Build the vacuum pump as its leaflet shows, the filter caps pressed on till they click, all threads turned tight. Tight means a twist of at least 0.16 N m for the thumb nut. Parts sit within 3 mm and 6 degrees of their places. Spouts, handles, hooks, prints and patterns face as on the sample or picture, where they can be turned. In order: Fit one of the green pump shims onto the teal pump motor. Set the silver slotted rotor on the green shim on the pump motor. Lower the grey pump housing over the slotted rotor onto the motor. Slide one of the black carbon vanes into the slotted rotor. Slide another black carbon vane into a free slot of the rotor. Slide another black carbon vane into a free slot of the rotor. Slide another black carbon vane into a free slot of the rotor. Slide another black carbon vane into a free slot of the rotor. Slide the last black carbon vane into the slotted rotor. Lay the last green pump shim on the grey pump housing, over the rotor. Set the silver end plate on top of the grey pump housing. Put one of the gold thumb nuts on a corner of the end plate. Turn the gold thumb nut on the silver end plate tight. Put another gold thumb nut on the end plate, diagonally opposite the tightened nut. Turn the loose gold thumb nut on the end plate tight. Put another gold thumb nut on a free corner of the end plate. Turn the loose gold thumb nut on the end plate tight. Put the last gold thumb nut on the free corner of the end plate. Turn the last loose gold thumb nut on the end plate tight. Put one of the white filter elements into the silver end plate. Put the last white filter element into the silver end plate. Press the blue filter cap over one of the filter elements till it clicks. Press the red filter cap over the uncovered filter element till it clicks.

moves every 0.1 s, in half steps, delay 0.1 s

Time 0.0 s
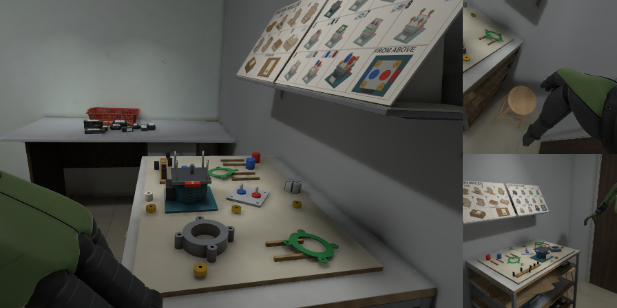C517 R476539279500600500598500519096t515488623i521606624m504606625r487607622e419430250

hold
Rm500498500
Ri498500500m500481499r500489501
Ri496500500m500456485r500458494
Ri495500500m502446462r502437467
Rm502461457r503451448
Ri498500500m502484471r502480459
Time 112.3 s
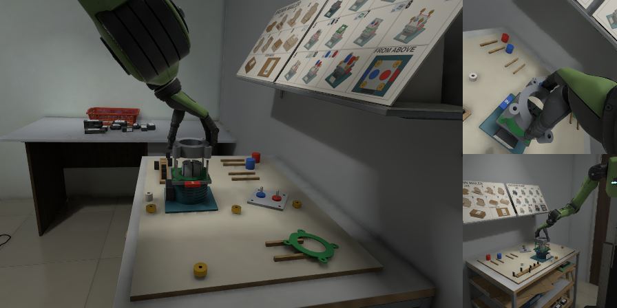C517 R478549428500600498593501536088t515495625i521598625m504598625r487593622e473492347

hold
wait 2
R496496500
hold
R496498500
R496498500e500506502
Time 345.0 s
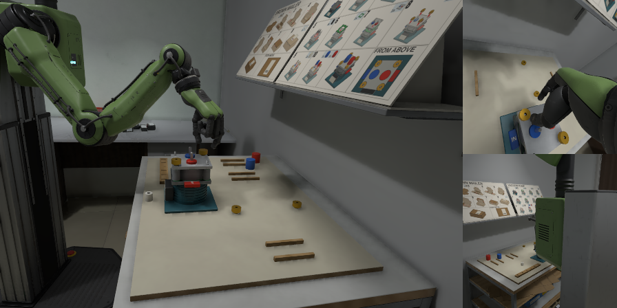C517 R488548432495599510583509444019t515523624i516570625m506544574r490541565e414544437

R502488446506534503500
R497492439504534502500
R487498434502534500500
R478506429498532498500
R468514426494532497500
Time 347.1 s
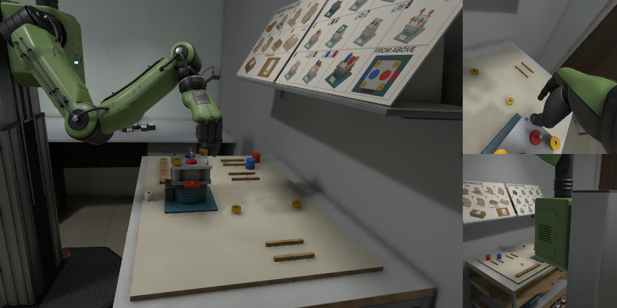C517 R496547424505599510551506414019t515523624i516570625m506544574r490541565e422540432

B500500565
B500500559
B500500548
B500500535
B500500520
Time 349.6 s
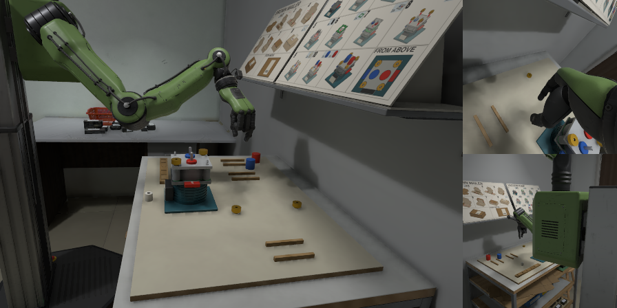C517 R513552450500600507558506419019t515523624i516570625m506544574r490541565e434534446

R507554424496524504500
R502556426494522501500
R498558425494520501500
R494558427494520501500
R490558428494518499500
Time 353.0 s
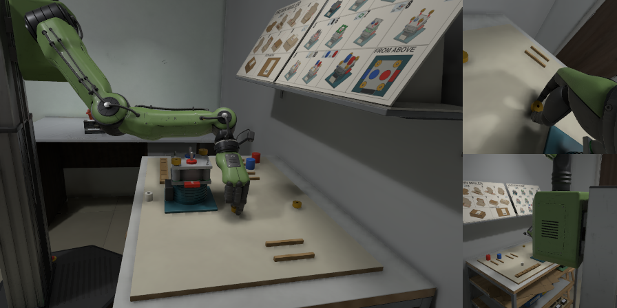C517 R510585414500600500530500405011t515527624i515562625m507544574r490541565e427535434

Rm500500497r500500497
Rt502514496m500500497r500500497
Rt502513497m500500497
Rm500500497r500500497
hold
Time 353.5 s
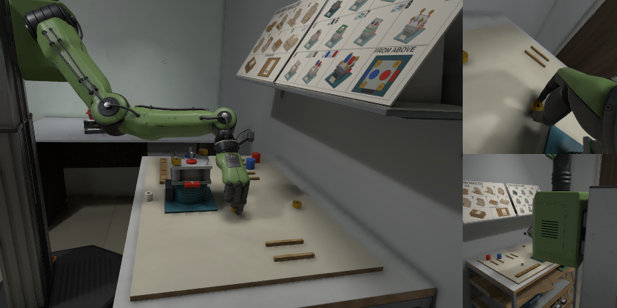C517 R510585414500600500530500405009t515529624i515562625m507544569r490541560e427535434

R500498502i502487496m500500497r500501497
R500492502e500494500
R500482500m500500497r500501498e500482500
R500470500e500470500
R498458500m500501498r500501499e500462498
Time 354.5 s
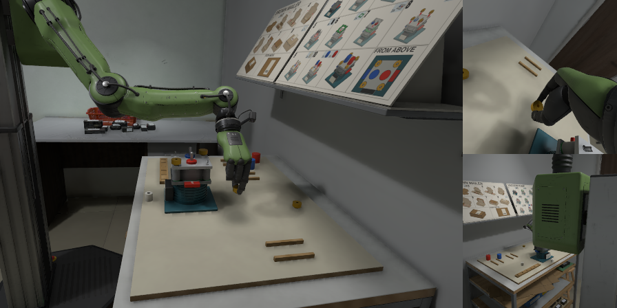C517 R510569414500600500530499405010t515529624i515562625m507545563r490543556e427519434

R498456502e500456500
R498454500e500456500
R498456500e500456500
R500454500e500456500
R500454500e500456500
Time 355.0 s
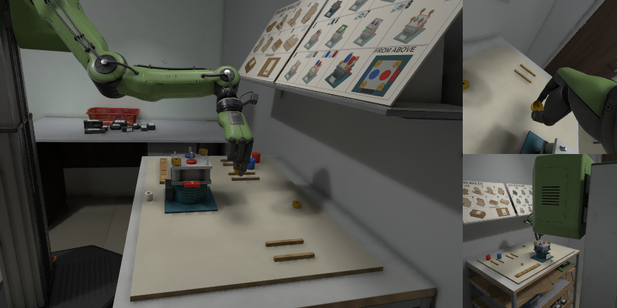C517 R510556414500600500530500405010t515529624i515562625m507545563r490543556e427506434

R500454500e500456500
R500454500e500456500
R498458500e500458500
R498466500e498460502
R500478502e500470502
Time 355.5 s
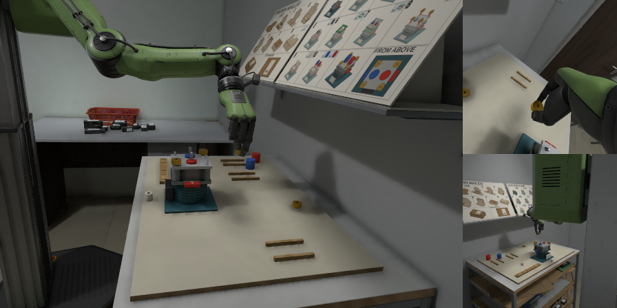C517 R510544414500600500530500405010t515529624i515562625m507545563r490543556e427494434

R500488502e500486502
hold
hold
R488502503500508500500
R473508507500516500500
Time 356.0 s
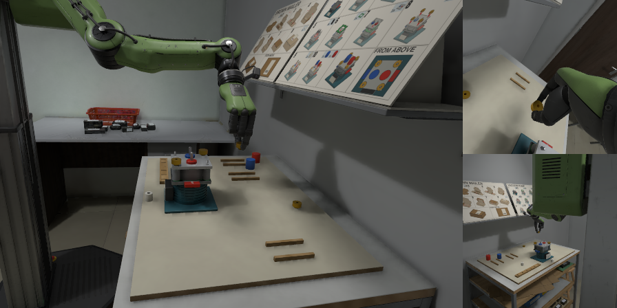C517 R509542414500600500529500404010t515529624i515562625m507545563r490543556e427493434

R460512512500524500500
R452514515500530500500
R448514516500532502500
R448516518500530502500
R448516518498530502500
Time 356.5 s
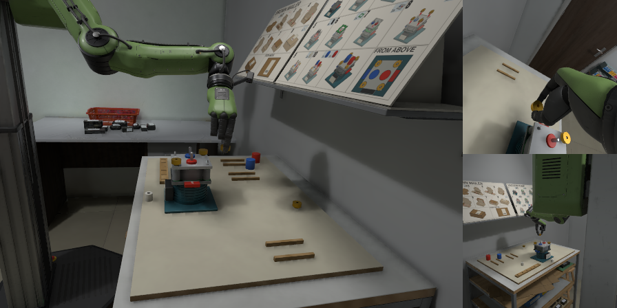C517 R497546417500600500504500400010t515529624i515562625m507545563r490543556e421497434

R454516517498530502500
R473516511500522500500t503513496i502488496m500500499
R490518503500512500500
R498512500502506500500
hold
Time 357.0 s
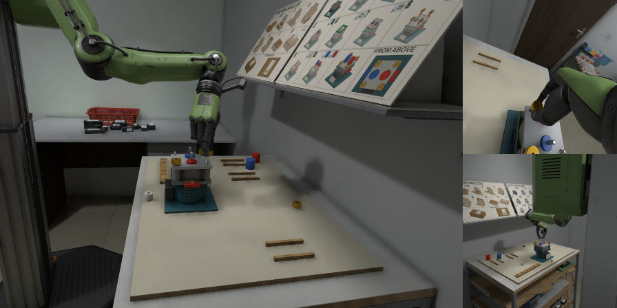C517 R489551420500600500484500401010t516529624i515562625m507545563r490543556e419500435

R500498502500500500500
hold
hold
R500500500500496500500
R500502500500492500500
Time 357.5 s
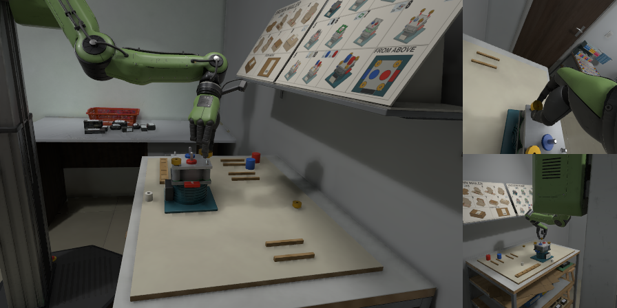C517 R489551420500600500484500401010t517529624i515562625m507545562r490543556e419500435

R498504500498488500500
R498506500498486500500
R498508500500486500500
R500510500500488500500
R500510500500488500500t500513496
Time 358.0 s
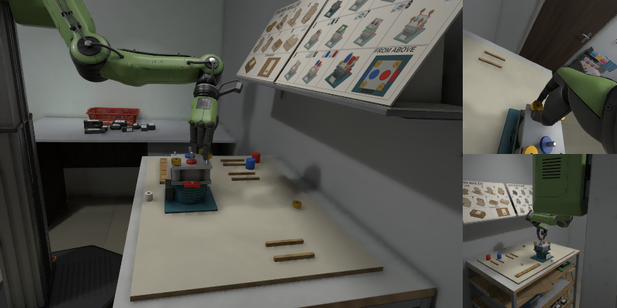C517 R489553420500600499496499400010t517529624i515562625m507545562r490543556e416501433

R500510500500488498500
R500510500500490500500
R500506500500494500500
hold
hold
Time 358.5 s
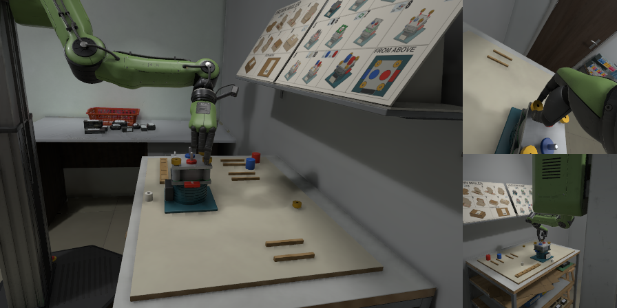C517 R489555420501600499504499400010t516529624i515562625m507545562r490543556e414502432

Rt500508498i501492498
Rt500501500i500499500
Rt500499500i500501500
Rt500498500i500502500
Rt500497500i500503500
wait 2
Ri500502500m500499505r500498504
Rt499499500i500502500m500498507r500499505
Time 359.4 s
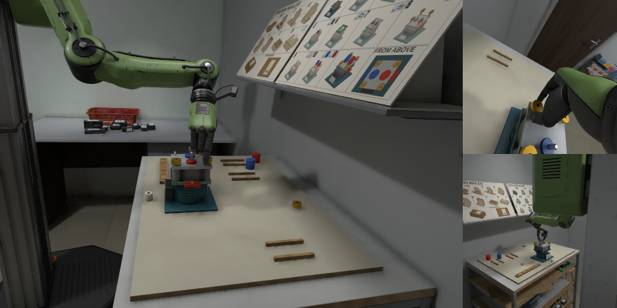C517 R489555420501600499504499400016t516525624i515567625m507545564r490542557e414502432

Ri500502500m500498508r500499506
R507498507502498500500m499500506r500499506
R522496523506498499500m499501504
R521496527506498499500m500500502
R497498510500500500500m500500502r500500501
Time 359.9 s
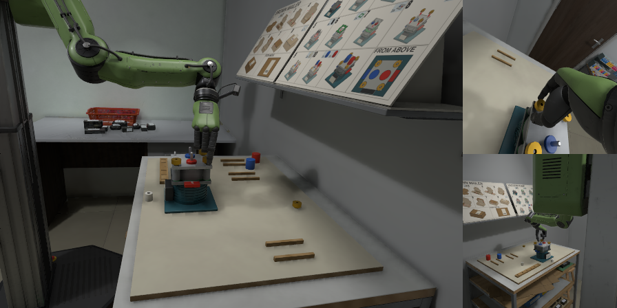C517 R492555423501600502505502400019t515524624i515573626m506543573r490540565e416502435

R474500499496502502500
R462500502496502502500i500494499
R462500498494502501500i500493499
R479498471492502501500i500492499
R503498458494502501500i500498500
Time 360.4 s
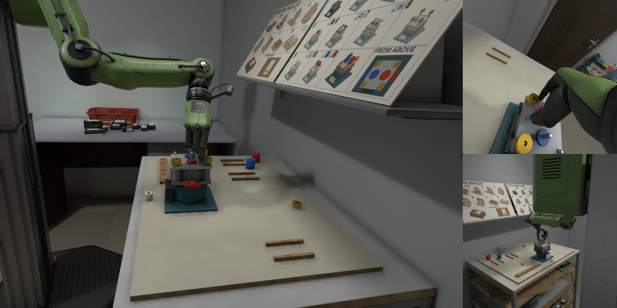C517 R485555419500600496504496400016t515524624i515567625m506543574r490540566e411503431

R523500478500500502500i500501500
R534502498506498501500
R540500499506498499500t502501501i500501500
R534500504506498497500t505503501
R517500528506498497500t506506500
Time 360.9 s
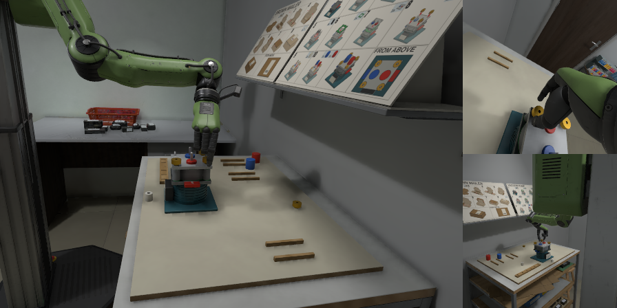C517 R493555419500600501505501400018t514523625i516569625m506543574r490540566e418500434

R497500542506498499500
R477498522500500500500t500501500
R464500502494502501500t499500500
R456502501i499498500
R462500500496504502500i499494499
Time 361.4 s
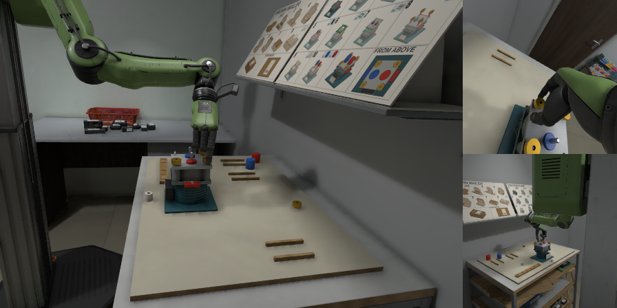C517 R488555423500600500505500400019t515525625i515574626m506543574r490540566e413503433

R481498472492504501500i499494499
R503498456i500498500
R525502477500500502500
R536502498506498501500
R540500501506498499500
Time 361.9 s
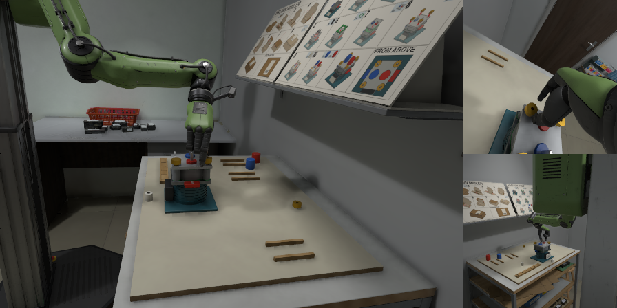C517 R489555418499600498504498400020t510521625i515569626m506543574r490540566e415501432

R534500504504498496500t506503500i500500499
R519500528506498497500t506506500
R497500542506498499500t502503499
R475498523500500500500t500501500i500501501
R464500502494502501500t499500500
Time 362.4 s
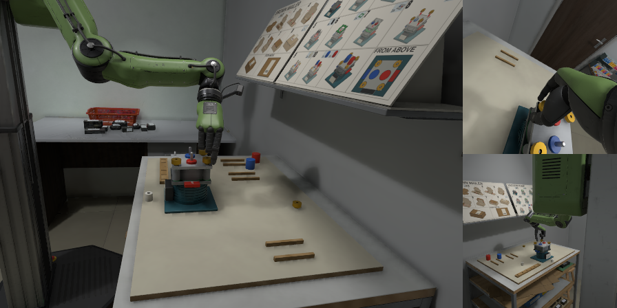C517 R492555423501600502506502400018t516525624i516571626m506543574r490540566e416502435

R458502501i499498500
R462502498496502502500i499494499
R481500472492504501500i499493499
R503498458i500497500
R525500479500500502500i500500499
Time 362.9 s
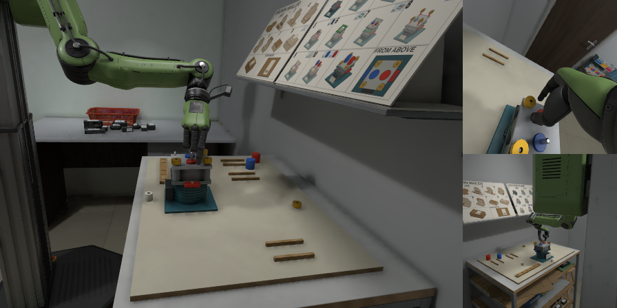C517 R486555417500600496503496400017t515524625i515568626m506543574r490540566e412502430

R536502498506498501500i500501500
R540500499506498499500
R534500502506498499500
R517500528506498497500t505506499
R497500542
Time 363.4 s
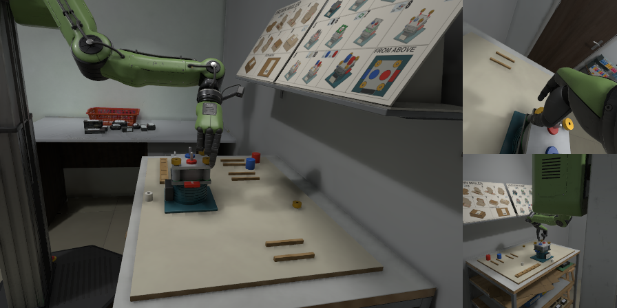C517 R494555420500600502505502400017t515524624i515569626m506543574r490540566e418501435

R475498523500500500500t500501500
R463498504496502502500t499499500
R457502503496502502500
R464502498496502502500i500494499
R481498472492502501500i500493499
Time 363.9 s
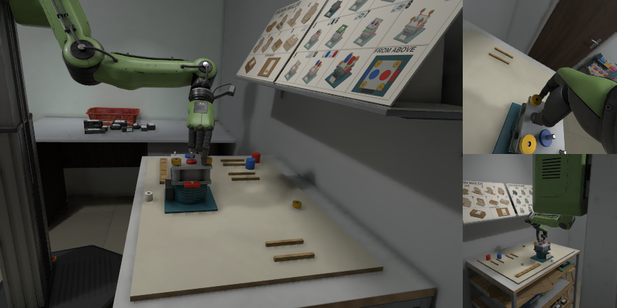C517 R486555423500600499504499400018t515524624i515571626m506543574r490540566e412503432

R503498456492502501500i500498499
R525500477500500500500
R536500498506500501500i500501500
R540500501506500499500
R536500504506498499500t506503500
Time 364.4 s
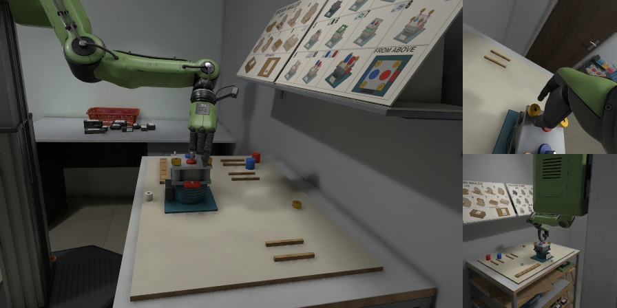C517 R491555418500600499504499400022t510519624i515569625m506543574r490540566e416501433

R519500528506498499500t507506500
R497500542506498499500t504504500
R477500524500500498500t500501500
R464498502494502499500
R456502501
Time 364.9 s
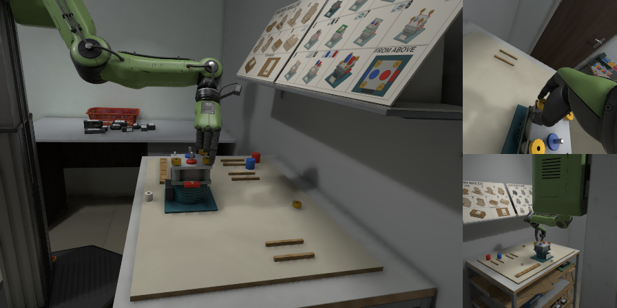C517 R490555423501600501505501400019t516525624i516574626m506543574r490540566e415502434

R467502504496502502500i499494499
R501500490i499494499
R524498481500500502500i499496500
R522500486i500499500
Ri500501500
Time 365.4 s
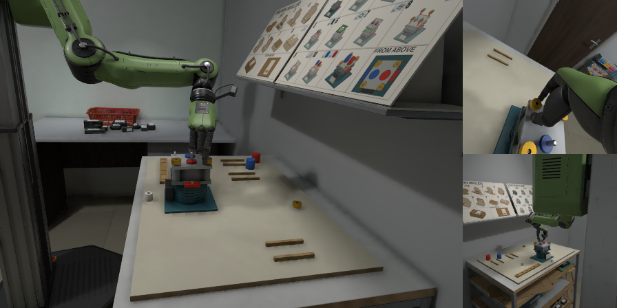C517 R489556420500600500504500400016t516525624i515568625m506543574r490540566e415502433

hold
hold
hold
hold
R502502500
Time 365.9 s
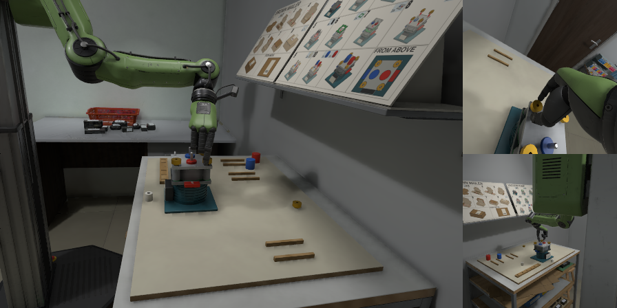C517 R489555420500600500504500400017t516525624i515569625m506543574r490540566e415502433

hold
hold
R514496516504498498500
R525496527506498497500
R506498515502500498500
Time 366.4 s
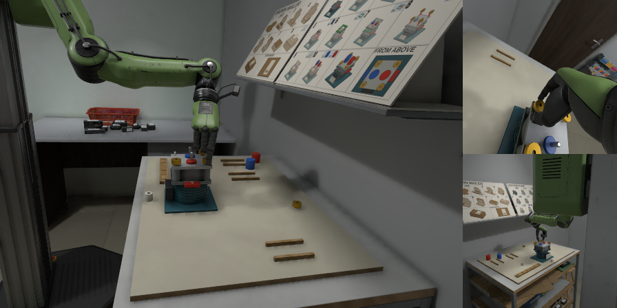C517 R492555423501600502505502400018t516525624i514572625m506543574r490540566e417502435

R480500500496502500500i501497500
R462500500494502501500i501496500
R457500503i500494499
R472500481494502501500i500493499
R495498457492502501500
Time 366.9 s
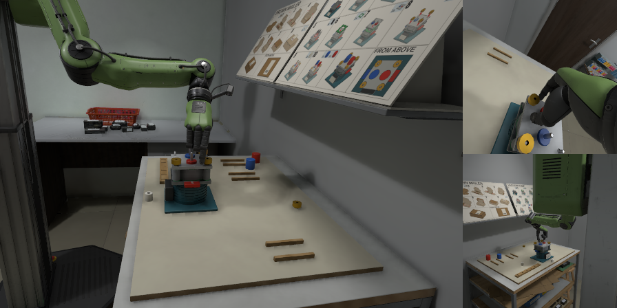C517 R485555421501600498504498400016t516525624i515568625m506543574r490540566e411503431

R520500470498502502500i499500500
R535502494504500500500
R538500500506498499500t501500500i500501500
R538500498504498498500t505503500i500501500
R525500513506498499500t506506500
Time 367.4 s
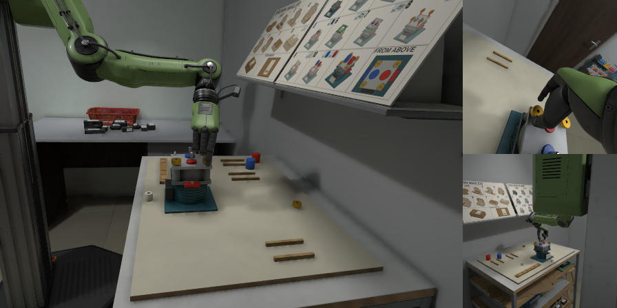C517 R493555418500600501504501400019t514522624i515569625m506543574r490540566e418500434

R502500532t505506500
R469500527500500500500t501502500
R448500512494502499500t499499500
R453500507
R469500509498502502500
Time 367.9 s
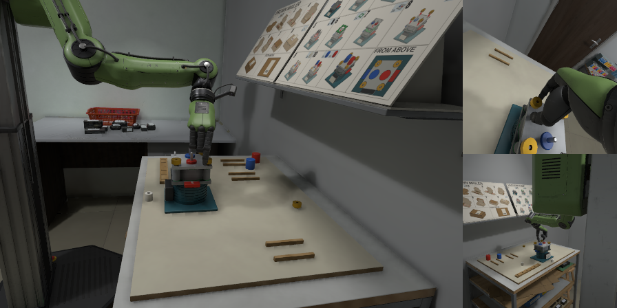C517 R486555423501600499504499400017t516525624i515570625m506543574r490540566e412503432

R491500487496502502500
R512500465
R535500472500500500500
R551500490506498501500
R545500495506498499500
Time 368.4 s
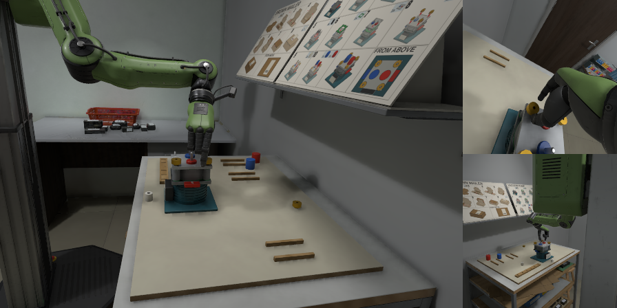C517 R491555418500600500504500400021t512521625i515570625m506543574r490540566e416501433

R531498493t503504500
R509498513502498498500t502504499
R488498535504498498500t501501500
R462500530498500500500
R448500512494502501500t500499500
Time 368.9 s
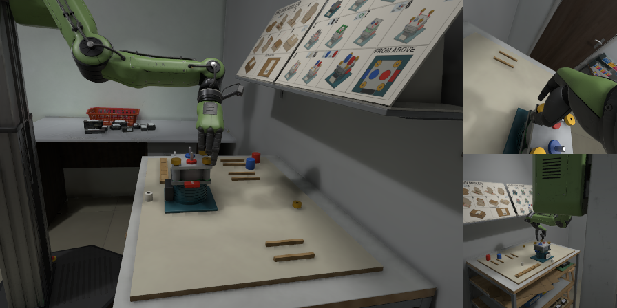C517 R491555422501600501505501400018t515525624i515571625m506543574r490540566e416502434

R455502507
R471502509498502502500i500496500
R491500487496502502500
R510498463i500499500
R536500470500500500500
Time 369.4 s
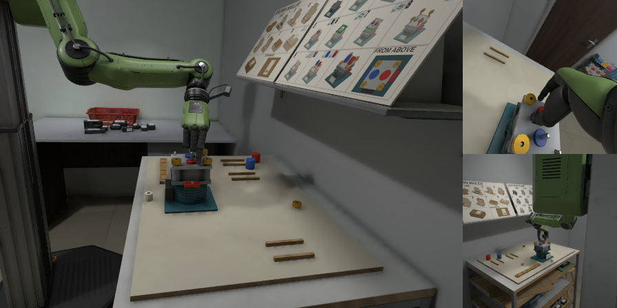C517 R485555419500600497503497400017t515524624i515569626m506543574r490540566e412502430

R551500490506498499500
R547500495506498499500
R533498494t506504500
R513498514502498498500t507506500
R490500535504498498500t502502500
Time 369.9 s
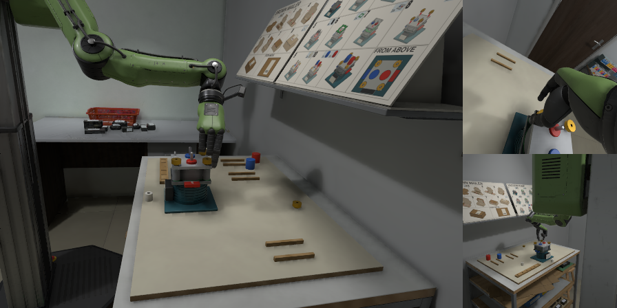C517 R495555419501600502505502400017t516524624i515569625m506543574r490540566e419500435

R462500530498500500500t499500500
R446498512494502501500
R451500507
R463502508498504502500
R487498486496502500500
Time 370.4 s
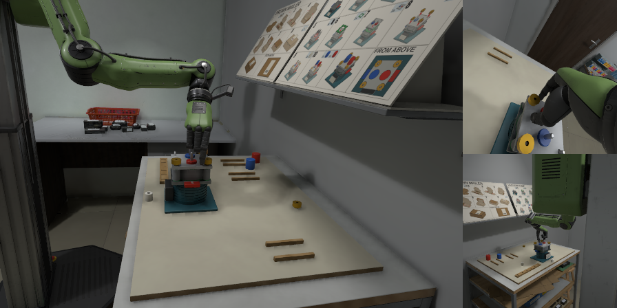C517 R485555423501600499504499400017t515525624i515570626m506543574r490540566e411504431

R510498463496502502500
R538502470500500502500
R554502488506498499500
R547500493506498499500
R531498493t508504500
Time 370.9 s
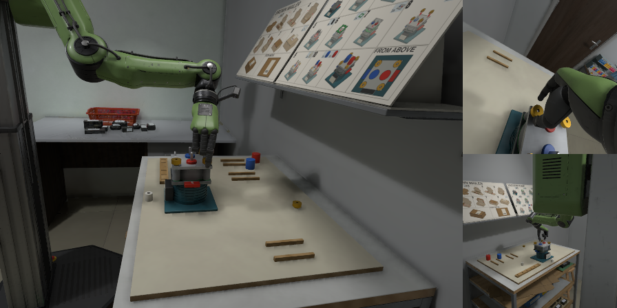C517 R492556418499600500504500400022t505519624i515570625m506543574r490540566e417500434

R514496516504500496500t513507500
R500496536504500496500t516509500
R471502529500500500500t505504500
R448502512494502501500t499500500
R449500506t496498501
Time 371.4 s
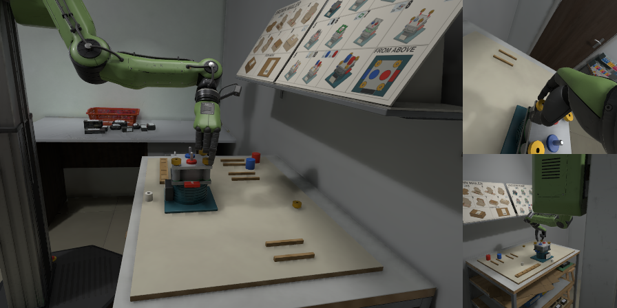C517 R490555423501600500505500400018t518526624i516573626m506543574r490540566e414502433

R463502510498502502500t497498500
R502498498i499496499
R533498480i500499500
R531500479
R513502491
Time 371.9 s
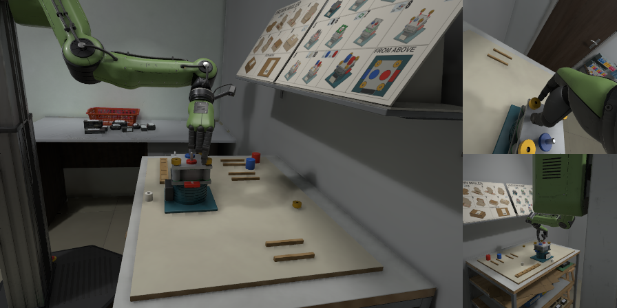C517 R489555420500600500504500400018t515524624i515570625m506543574r490540566e414502433

hold
hold
hold
hold
R504502500499488506500
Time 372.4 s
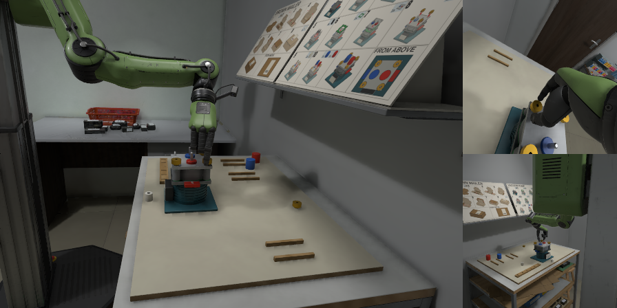C517 R489555420500600500505500400018t515524624i515570626m506543574r490540566e415502433

R504504500499476512500
R502502500498470514500
R502500500496470514500
R502500502497470512500
R502500502497470510500
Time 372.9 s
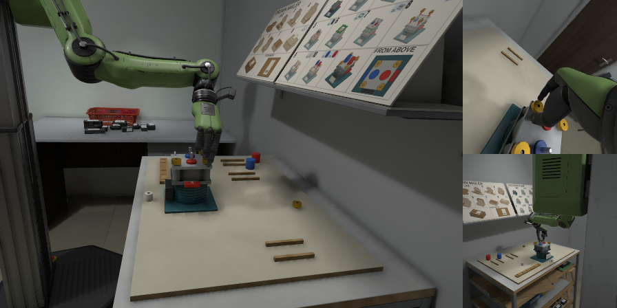C517 R490556420489599497530500405018t515524624i515570626m506543574r490540566e414502432

R502500502495468507500
R502500502495468509500
R502500502495470509500
R502500502495470507500
R502500504495468507500
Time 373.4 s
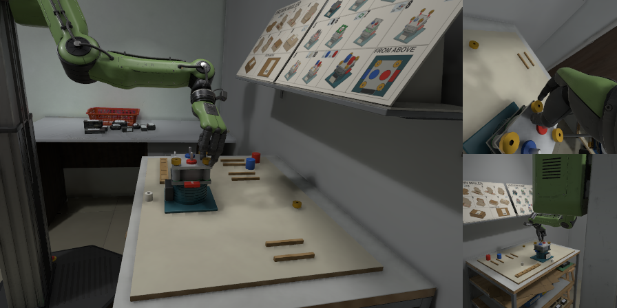C517 R490556420482598487559500420018t515524624i515570626m506543574r490540566e411502429

R500500504493470507500
R500502502493474505500
R500500502495478506500
R500500502498488504500
hold
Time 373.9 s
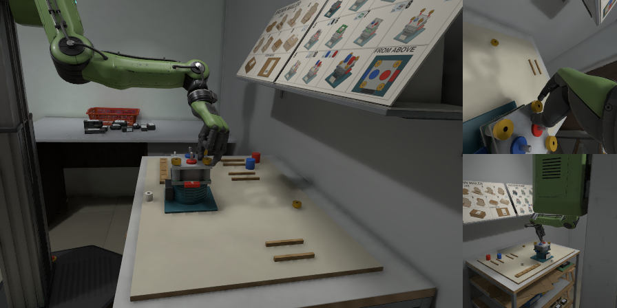C517 R490556420481596479574500432018t515524624i515570626m506543574r490540566e409502428

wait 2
Rt500504500i500495500
R500500502
Rt500504500i500494500
Rt500504500i500494500
Rt500504500i500499499
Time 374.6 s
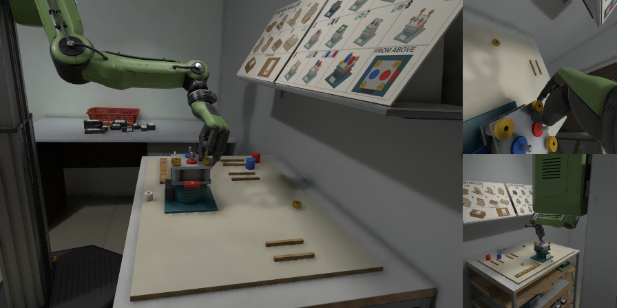C517 R490556421481596480574500432011t515528624i515565626m506543574r490540566e409502428

R500500500500502498500t500502499i500494498
R498500500502510498500t501510497i502486496m500500498r500500498
R498498498504518496500t502518494i503479493m500500497r500500497
R498498498505526494500t502520494i504477492m500500497r500500497
R496498500505530493500t503520493m500500497r500500497
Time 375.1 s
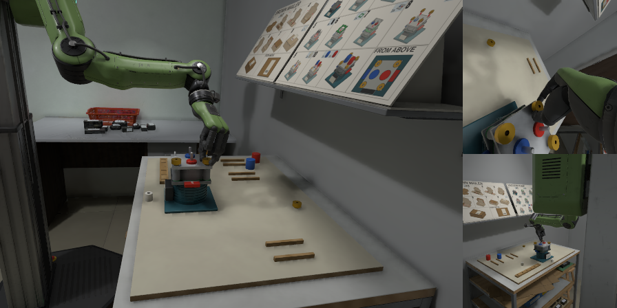C517 R490556420482597485565500424009t513529624i515563625m506544572r490540563e410502429

R496498500505532493500t504521493i503479492m500500497r500500497
R496498500505532493500t505521493m500500497r500500497
R494498499505532491500i503479492m500500497r500501497
R496498500505532491500
R496498500503532490500t506521493m500500497r500501498
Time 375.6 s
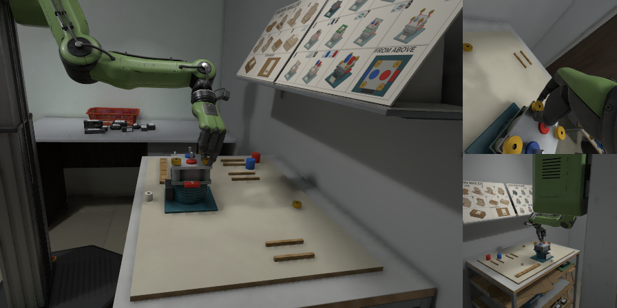C517 R490556420487599494540500408009t512529624i516562625m506544567r490541558e413502431

R494498499503534490500
R494498501503534490500t508521493m500500497r500501498
R494498501503532490500
R494498501501532488500
R494498501502530486500t510521493m500501499r499501500
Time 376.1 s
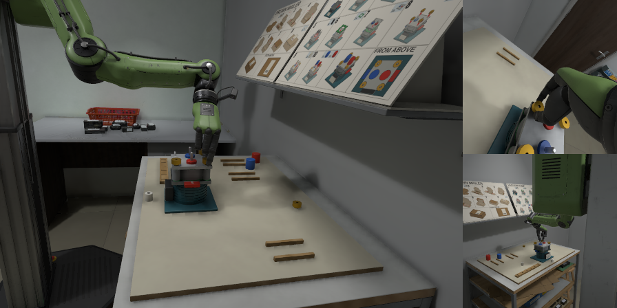C517 R490556420498600500508500400008t510530624i516562625m506544564r490542556e415502433

R492498503501526488500
R494498503501522490500t512521493i502481493
R494498503501514494500
hold
hold
